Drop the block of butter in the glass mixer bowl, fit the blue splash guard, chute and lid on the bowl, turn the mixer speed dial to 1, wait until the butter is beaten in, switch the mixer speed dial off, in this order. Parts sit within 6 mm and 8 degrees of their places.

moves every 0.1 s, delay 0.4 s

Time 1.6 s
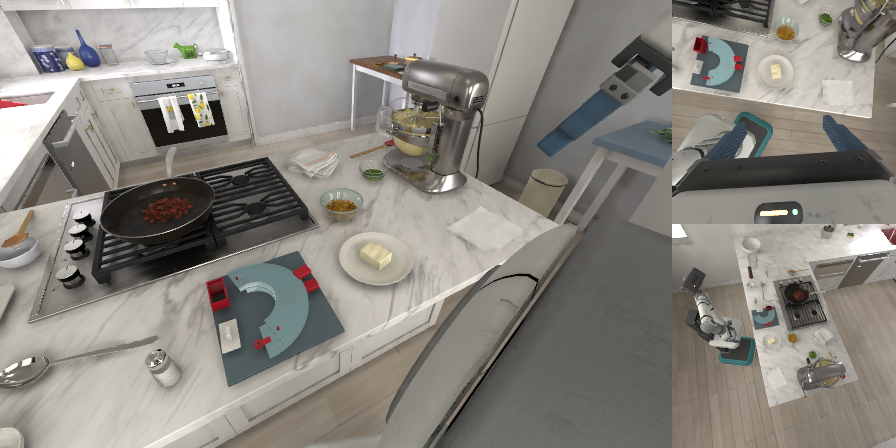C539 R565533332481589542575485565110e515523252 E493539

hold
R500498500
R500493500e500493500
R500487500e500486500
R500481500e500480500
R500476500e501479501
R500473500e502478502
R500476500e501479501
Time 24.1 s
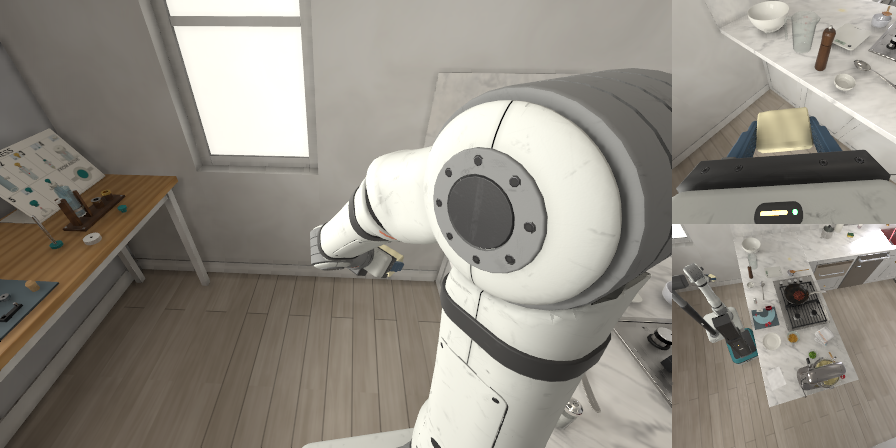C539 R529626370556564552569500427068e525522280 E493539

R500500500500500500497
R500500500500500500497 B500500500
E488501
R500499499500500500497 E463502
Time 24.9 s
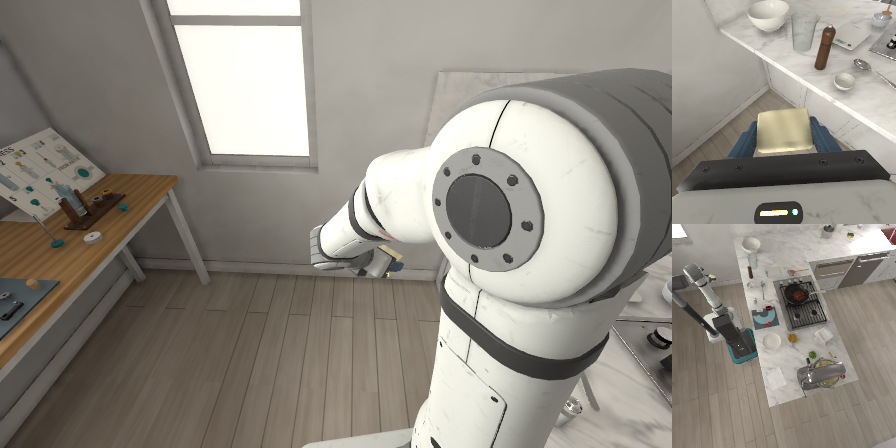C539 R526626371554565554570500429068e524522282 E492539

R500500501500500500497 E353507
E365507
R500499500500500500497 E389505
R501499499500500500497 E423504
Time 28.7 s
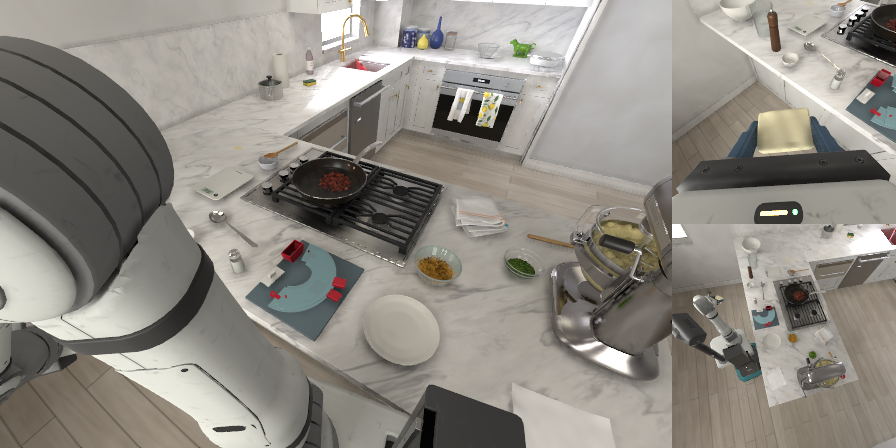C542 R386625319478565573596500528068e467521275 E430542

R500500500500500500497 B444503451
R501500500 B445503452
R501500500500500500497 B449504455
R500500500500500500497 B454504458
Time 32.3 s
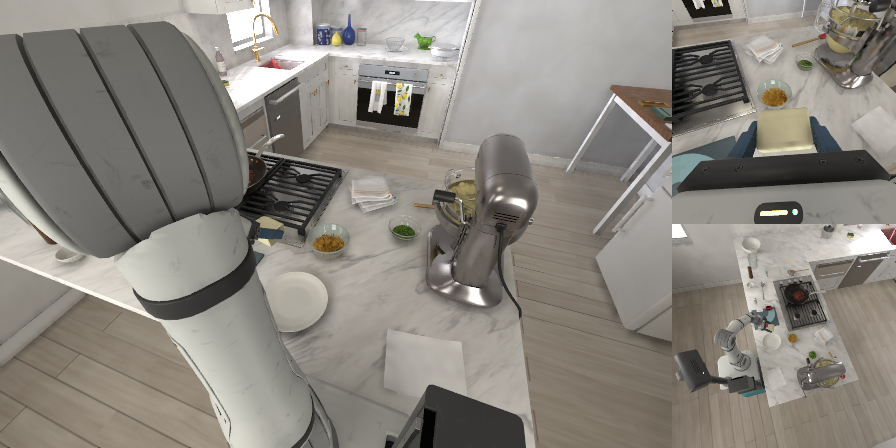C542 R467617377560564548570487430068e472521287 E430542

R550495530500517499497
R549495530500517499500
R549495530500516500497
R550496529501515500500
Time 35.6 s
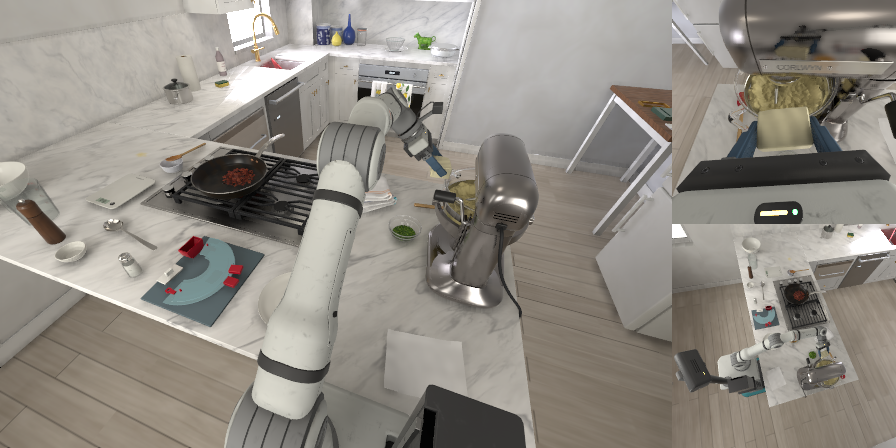C542 R581614429570570485480500402068e507560351 E430542

R506520498500500500518
R502511499
R500504500
hold
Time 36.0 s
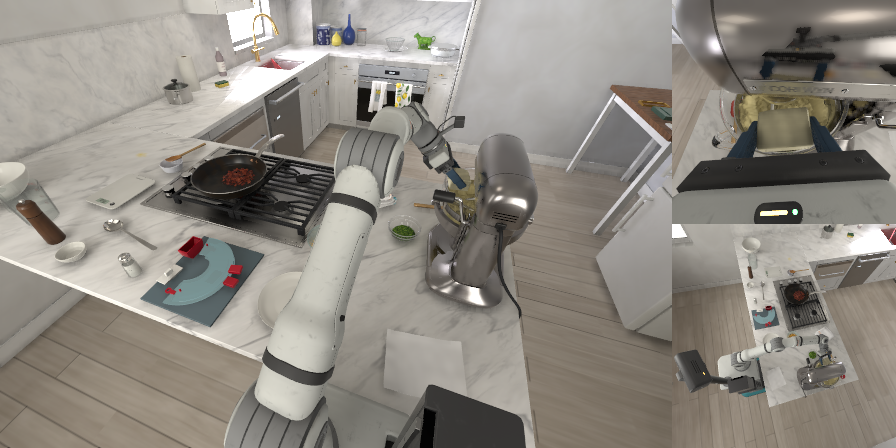C542 R591621425571569485479500402068e513563351 E430542

hold
hold
hold
hold
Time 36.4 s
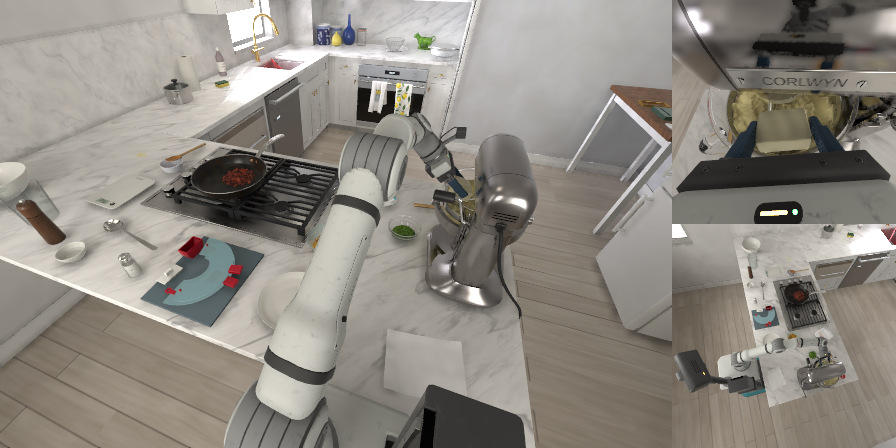C542 R592625425570569485479500402086e513564351 E430542

hold
hold
hold
hold
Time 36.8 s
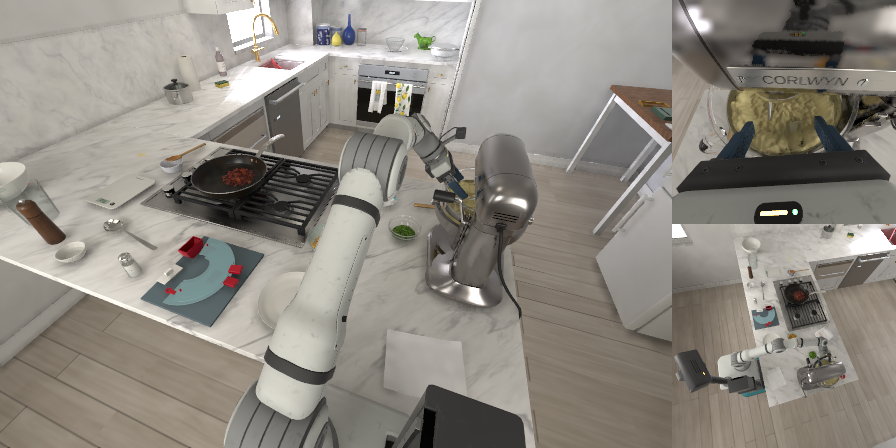C542 R592625425570569485479500402086e513564351 E430542

R496489501
R490477502
R478469505
R468471507
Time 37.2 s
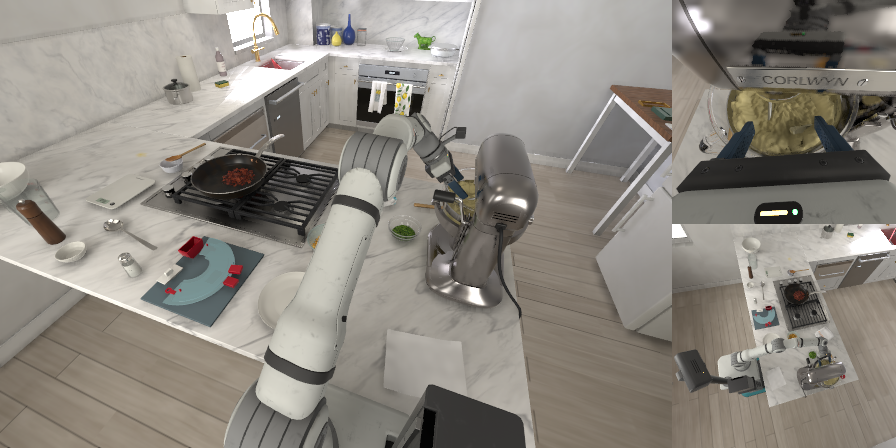C542 R592625425570569485479500402086e513564351 E430542

R461476509
R460481508
R467487506
R477491505
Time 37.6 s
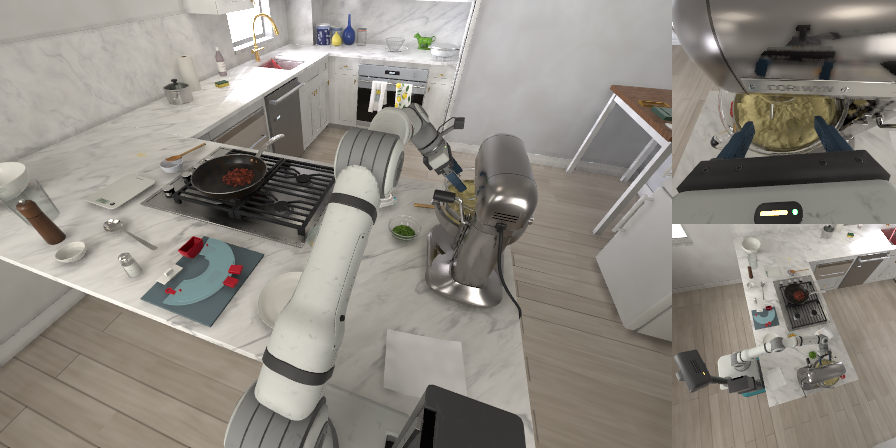C542 R586616426570569485480500402086e508560350 E430542

R489496503
hold
R500500500
hold
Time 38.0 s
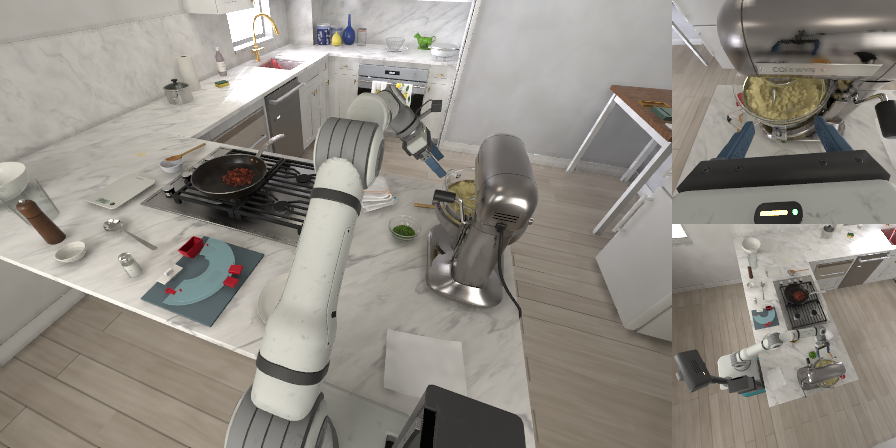C542 R571609429570569485480500402086e502557350 E430542

hold
R492501501504502502460
R484502501508505505500
R475503502511507508500
R471505502513509510500
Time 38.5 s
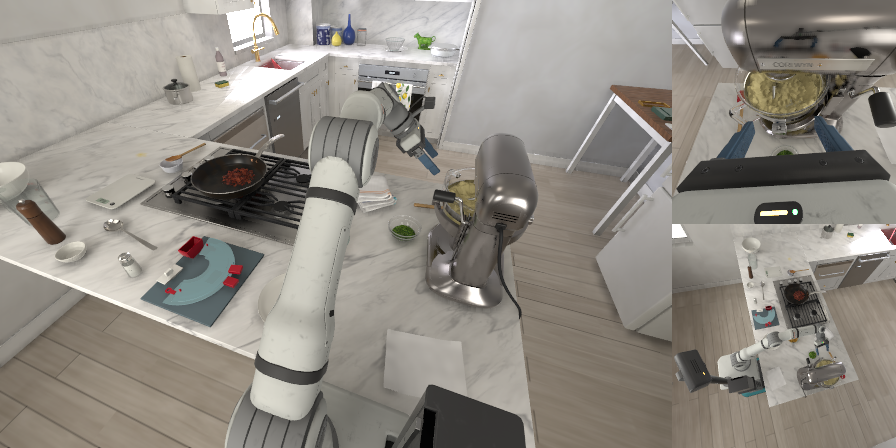C542 R569608430570569485479500402086e501557350 E430542

R468505502513510511500
R468505501513510512500
R468505501512511512500
R468505500511512512500
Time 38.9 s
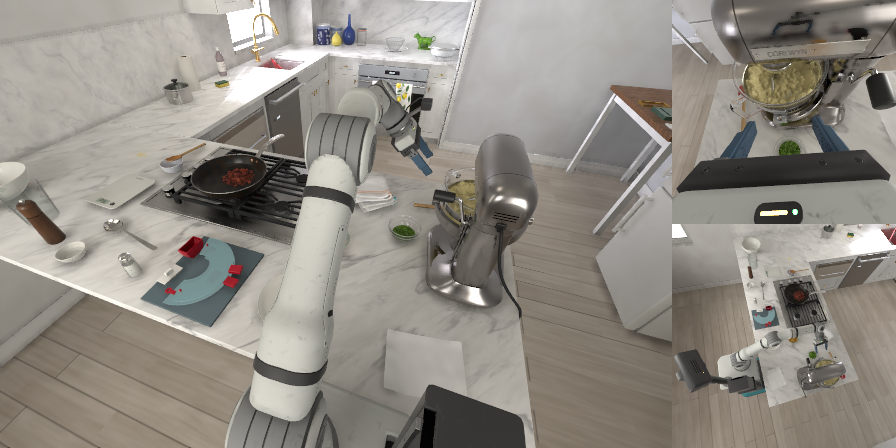C542 R560610431562578490470511405067e499553348 E430542

R468506500510512512500
R468506499510512512500
R468505498509513513500
R469505497508514513500
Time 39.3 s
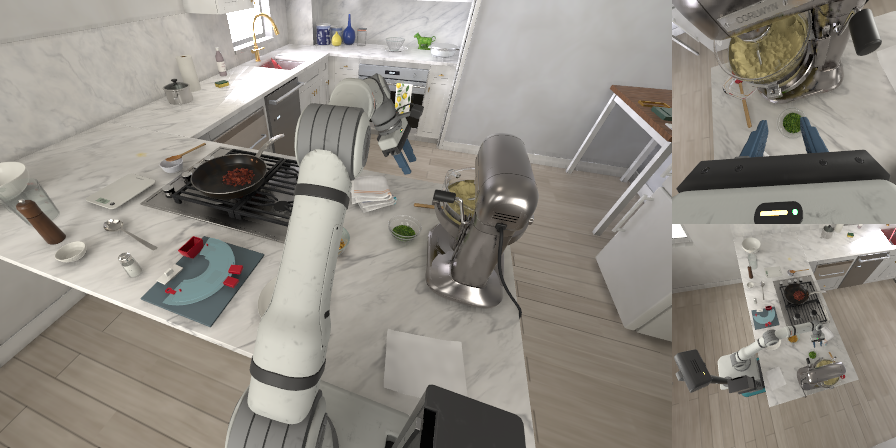C542 R548612431549587495455520413046e496549344 E430542

R469506498507514513500
R469506497506514513500
R468506496505514513500
R469506496505515513500
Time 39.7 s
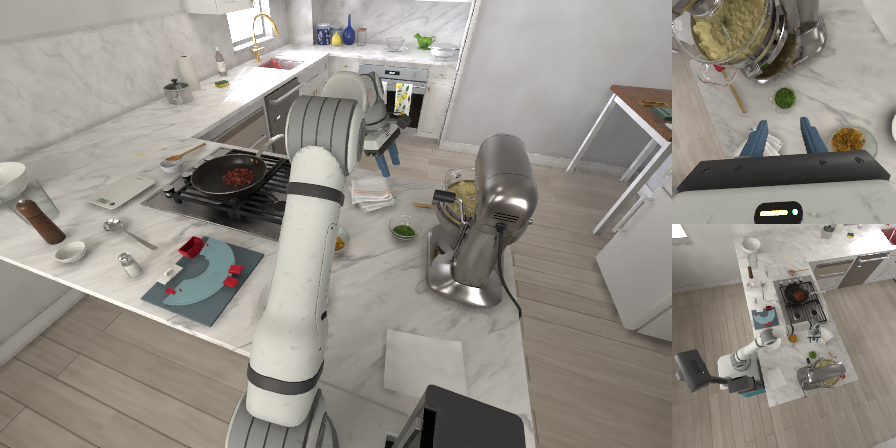C542 R533614430530595500434521428046e494545340 E430542

R469506496504515513500
R470505495503515513500
R470506494502515513500
R471506494501515513500
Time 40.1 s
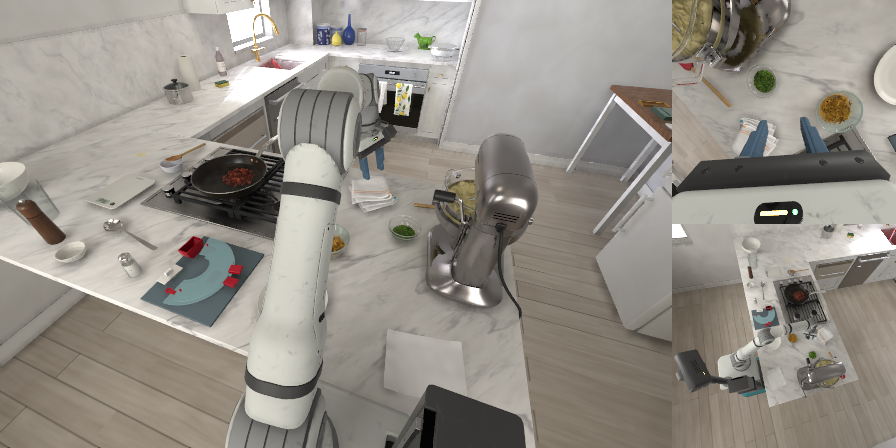C542 R522617429515599503420514442046e493542337 E430542

R471506493500516513500
R471506493499516513500
R471506492498515513500
R471506492498515512500
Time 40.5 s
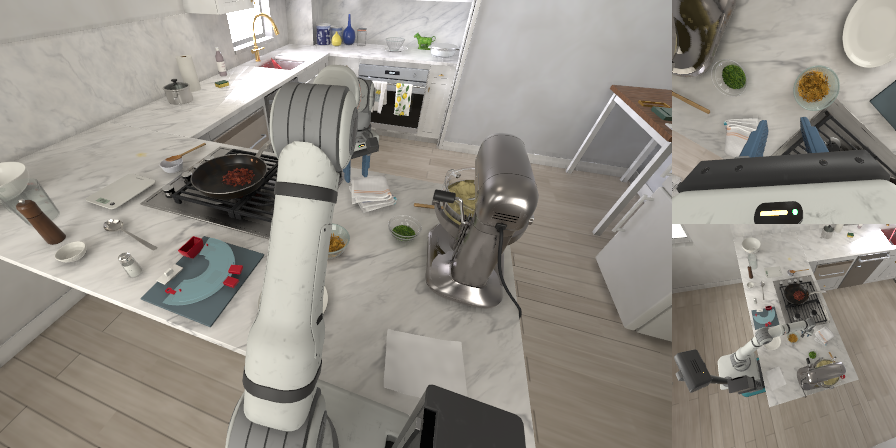C542 R509619427498600506408500462046e492540334 E430542

R472506492497516512500
R472506492496516512500
R473507491496515512500
R473507491495515512500
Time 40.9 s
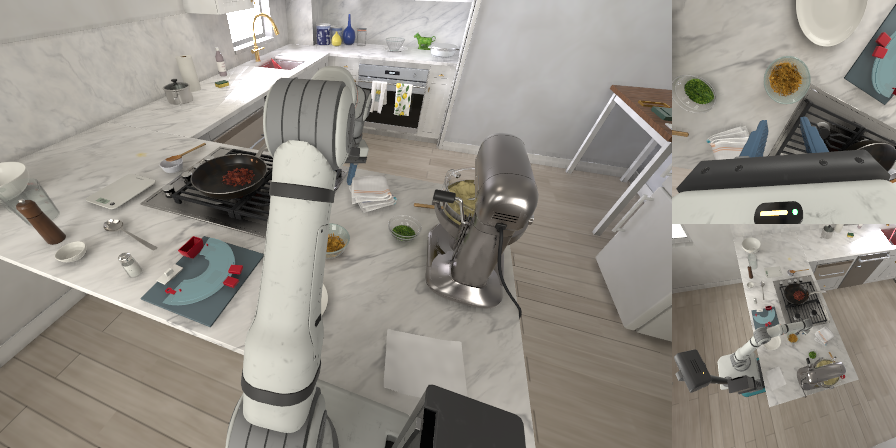C542 R497621424481598506403482484046e490538332 E430542

R473506490494515511500
R473506490494515511500
R474506490493515511500
R474507489492515511500
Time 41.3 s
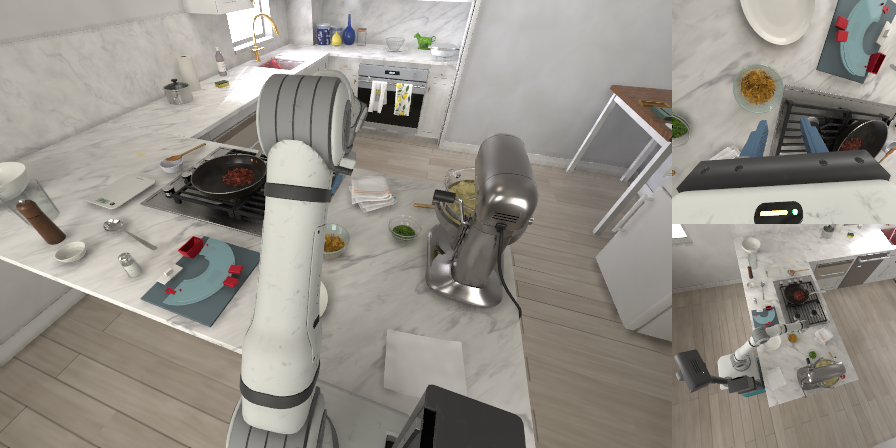C542 R484625420465593507407464510046e489537330 E430542

R475507489492515511500
R475507489491515510500
R475506488491515510500
R475507488490514510500
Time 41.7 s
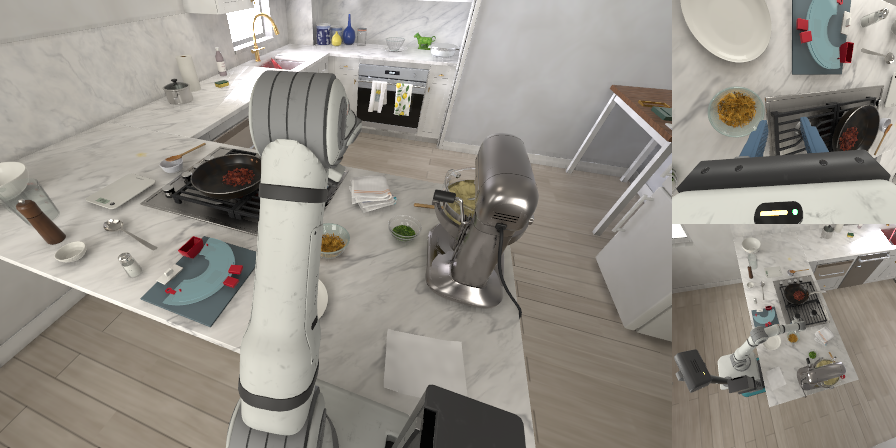C542 R475627416454588507417454531046e488536329 E430542

R476507488490514509500
R476507488489514509500
R476507488489514509500
R477507487489514509500
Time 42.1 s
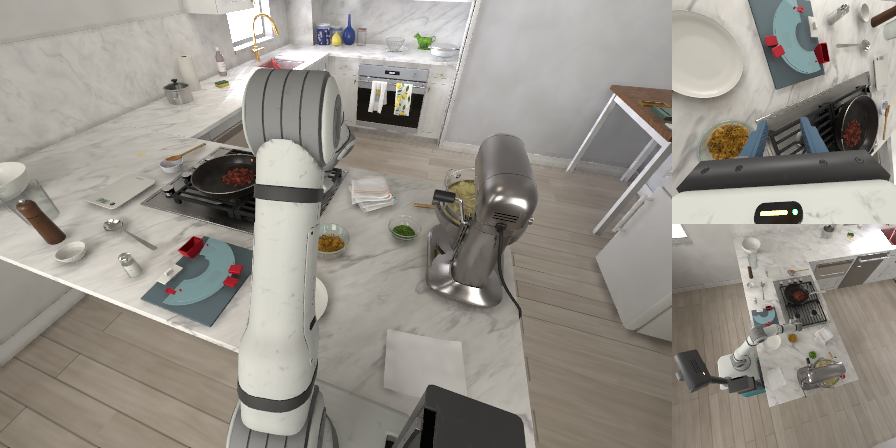C542 R464630412443582507433448553046e486535328 E430542

R477508487488514508500
R477508486487513508500
R476508486487513508500
R477508486487513507500
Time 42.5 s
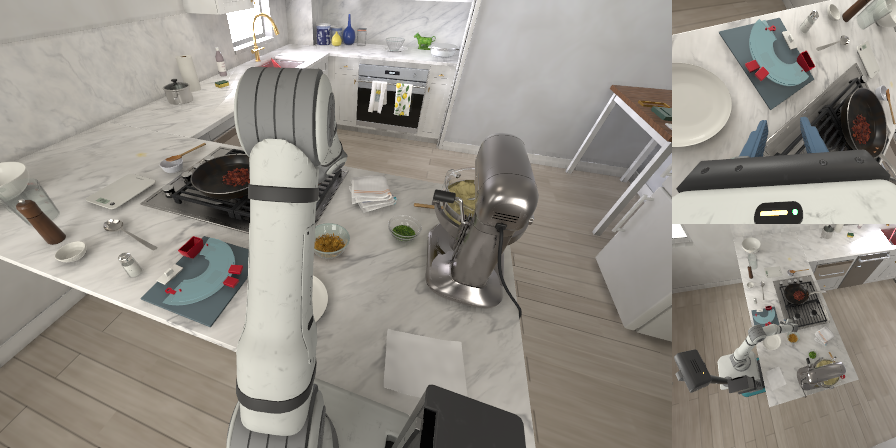C542 R453633406433574508455452575046e485534327 E430542

R477508486487513507500
R477508485487512507500
R478509485486512506500
R478510484485512506500
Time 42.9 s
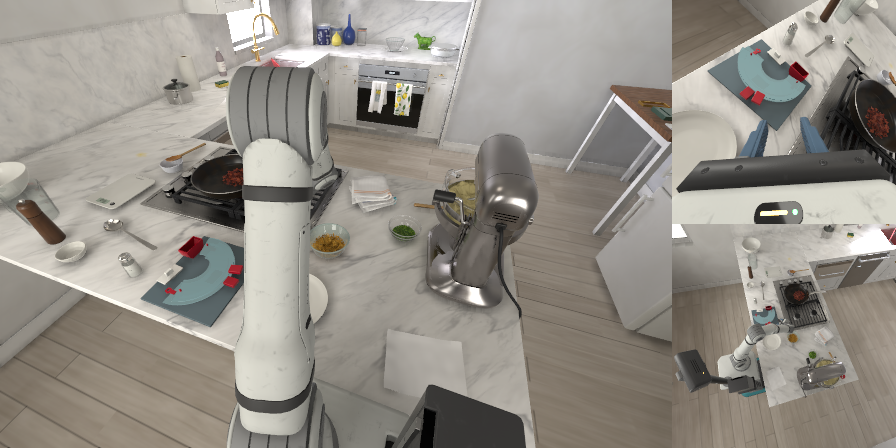C542 R443637400427568508476464590046e482534327 E430542

R478513484485512506500
R478519485486512505500
R483533488489509504500
R488543490492506503500
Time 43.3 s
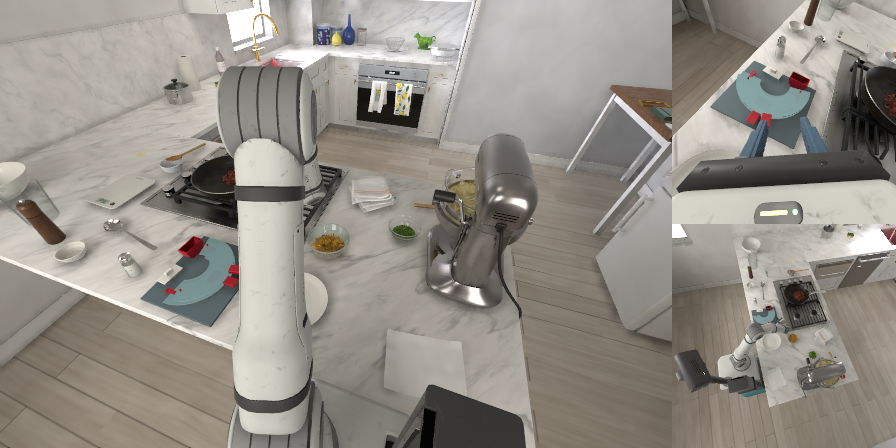C542 R435640395423563508493479598046e479534328 E430542

R495541495
R498529498499501500500
R500515499
hold
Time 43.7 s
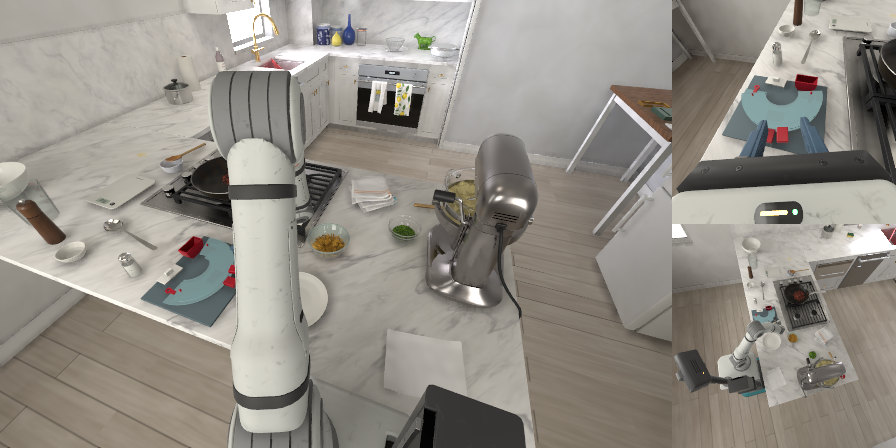C542 R426653389420559508509499600046e476540335 E430542

hold
hold
hold
R494510502
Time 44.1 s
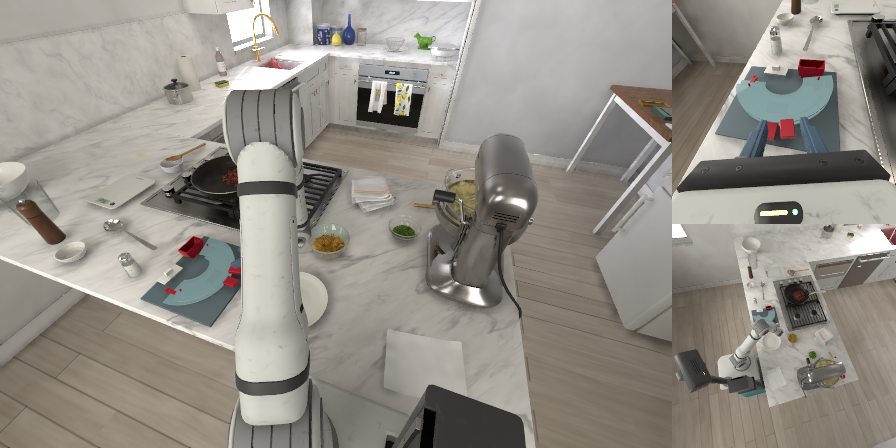C542 R426661388420559509510500599046e475544341 E430542

R488519503
R485525504
R486525503
R489521502
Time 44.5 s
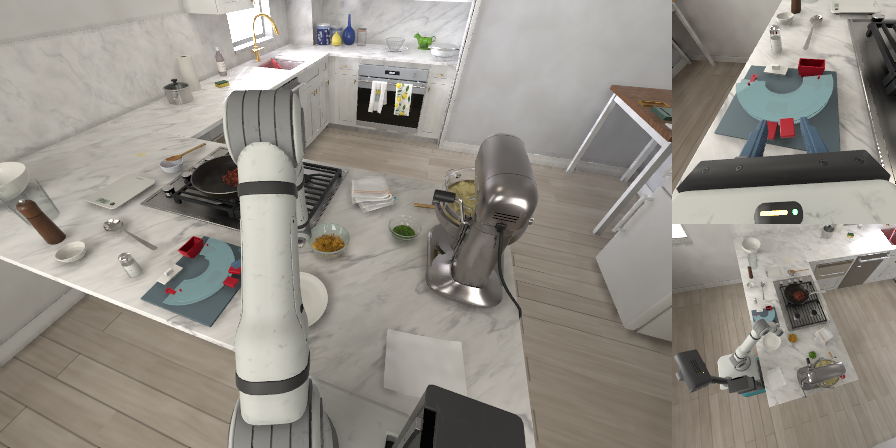C542 R425662389420559509510500599046e475545342 E430542

R492516501
R496509500
hold
hold
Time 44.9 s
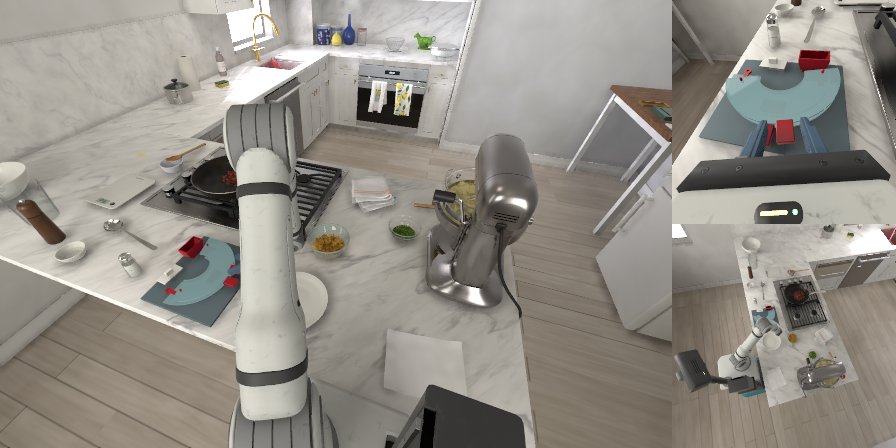C542 R419673390420559509510500599046e471552349 E430542

R500499500499500500460
R500500500499500500460
R500500500500500500460
R500500500500500500460
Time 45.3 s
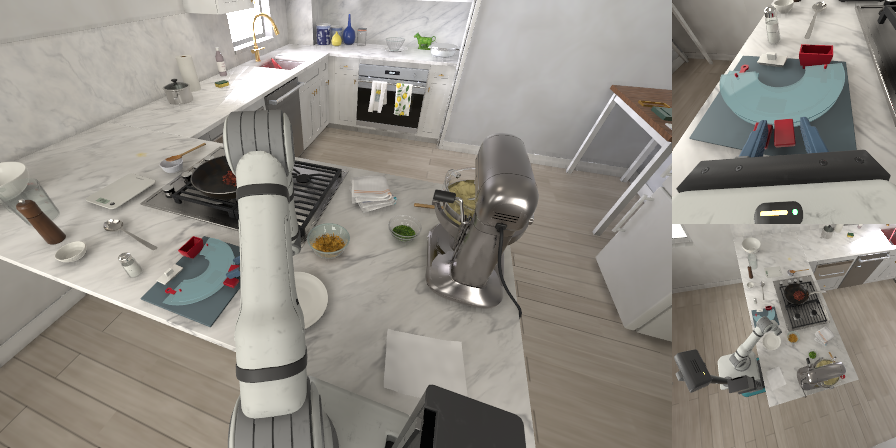C542 R418675390420559509510500599046e470554350 E430542

R500499500500500500467
hold
hold
hold
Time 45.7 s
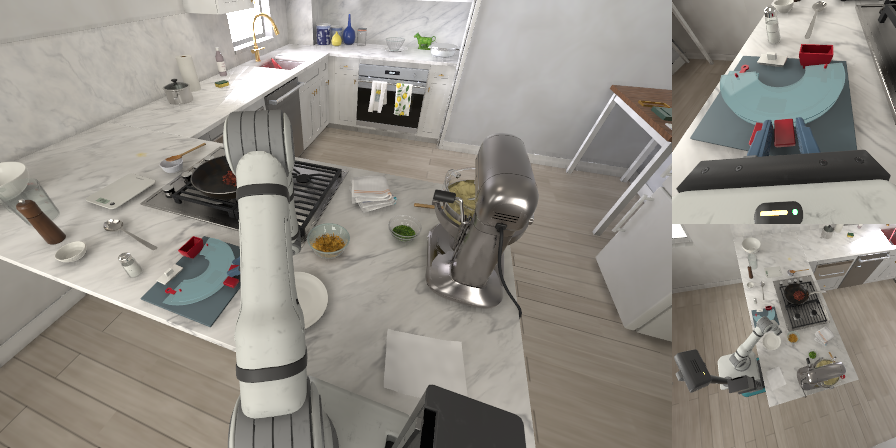C542 R418675390420559508510500599028e470554350 E430542

R504487500
R509472500
R513457499501501499500
R514451500501504497500
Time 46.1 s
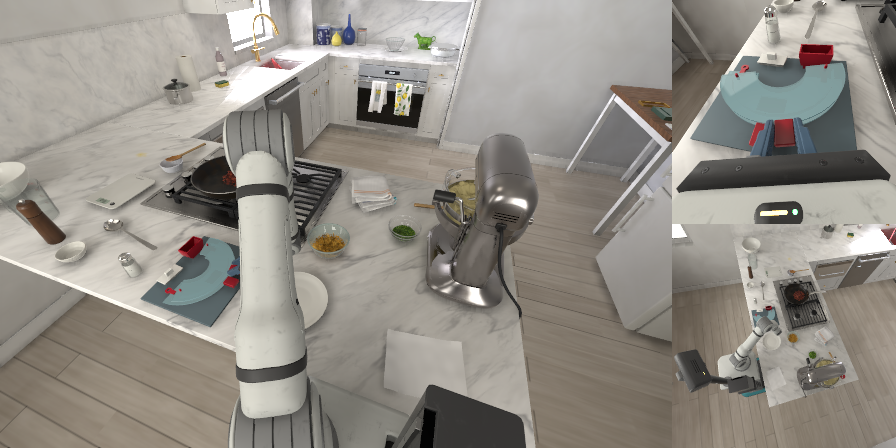C542 R418675390420559508510500599027e470554350 E430542

R511454503502509493500
R508462505503513490500
R506471507504515490500
R507476509504516491500
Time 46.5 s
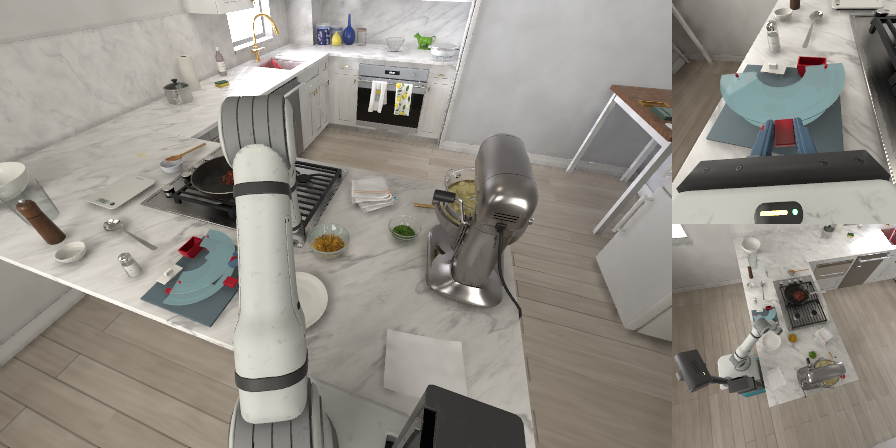C542 R423660390421561511513499599027e473543339 E430542

R509479511503517492500
R511480512503518492500
R512481512504518493500
R514482513504518494500
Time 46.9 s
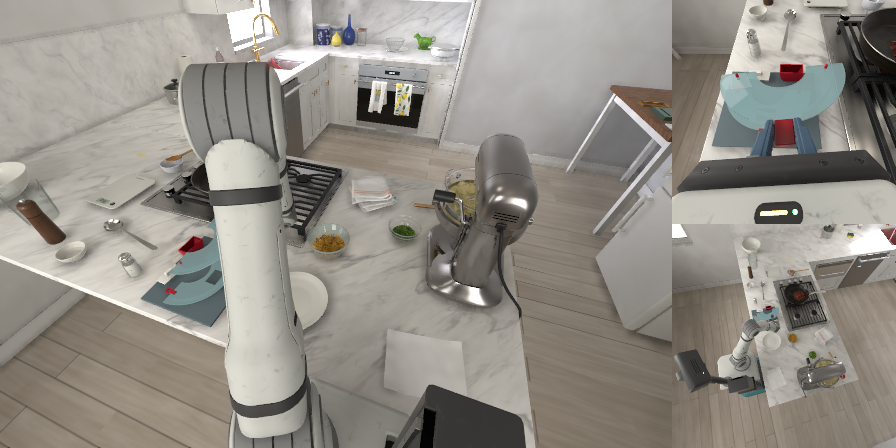C542 R427645393437571531535491593027e473531321 E430542

R516482514503518495500
R518483515503519495500
R519484515503519496500
R520485515503519496500
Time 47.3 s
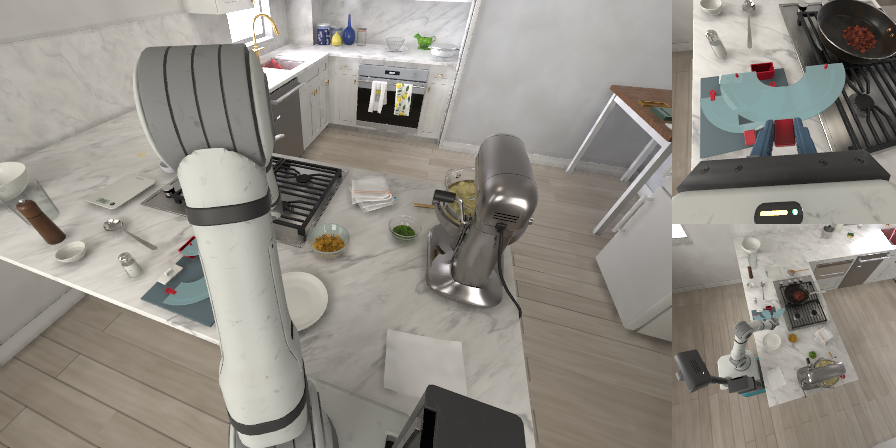C542 R432638399454575549557482580027e472526309 E430542

R521485515503519497500
R522486515503519497500
R523487515502519498500
R524487516502519498500
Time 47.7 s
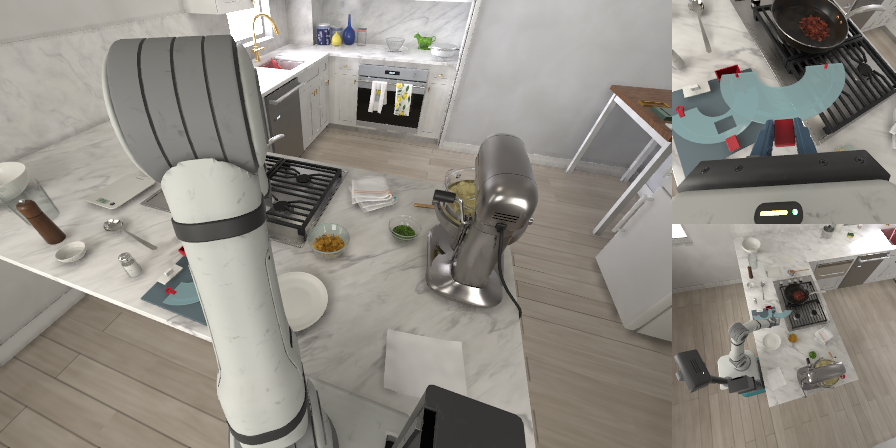C542 R440632405474575561575476561027e472524303 E430542

R525488516503519498500
R525489515503519498500
R525489515503519498500
R526490515503520499500
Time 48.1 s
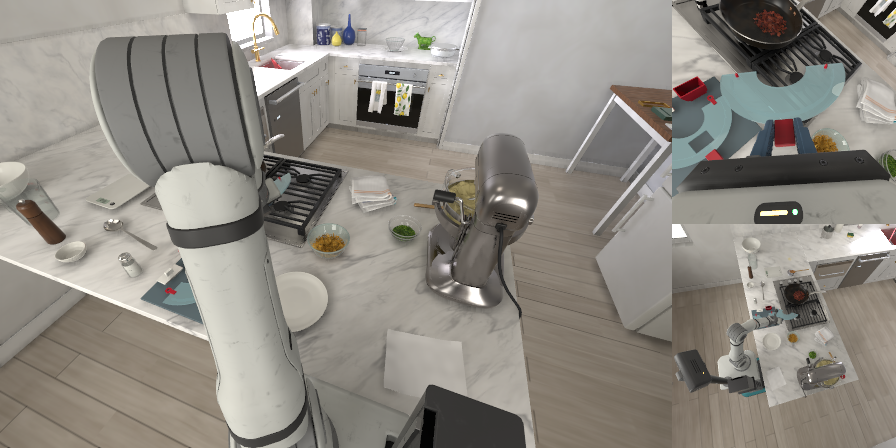C542 R450627411495574568588472538027e472524302 E430542

R526491514503520499500
R526491514503519499500
R526492514503519498500
R527493514503519498500
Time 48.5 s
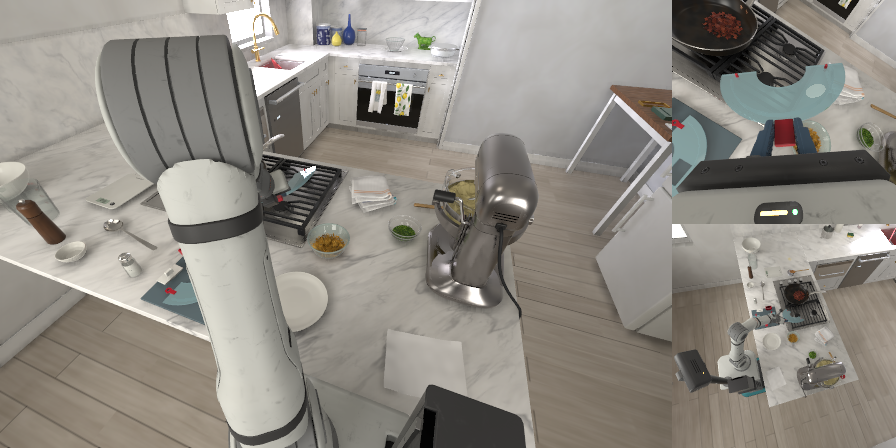C542 R459624416513571569594470514027e471525305 E430542

R527494513503519499500
R527494512503519499500
R527494512503519499500
R526495513504519499500
